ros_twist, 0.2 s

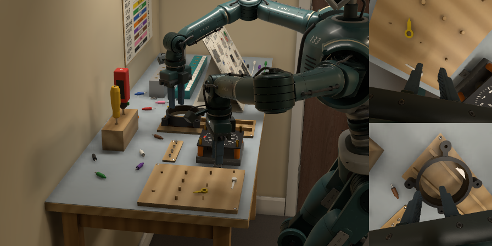R 557 -141 80, -2 0 -100, -53 -85 1, 34. L 369 240 72, 1 0 -100, 35 -94 0, 31. Base. Camera 181 1768 809, 17 -91 -38, -98 -18 -1

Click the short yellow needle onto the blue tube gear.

right_twist: {linear: {x: 0.102, y: -0.210, z: -0.014}, angular: {x: -0.03, y: -0.04, z: -0.63}}
right_gripper: {position: 0.034}
left_twist: {linear: {x: 0.076, y: 0.201, z: -0.038}, angular: {x: -0.02, y: 0.06, z: 0.38}}
left_gripper: {position: 0.031}
cmd_vel: {linear: {x: 0.000, y: 0.000}, angular: {z: 0.00}}
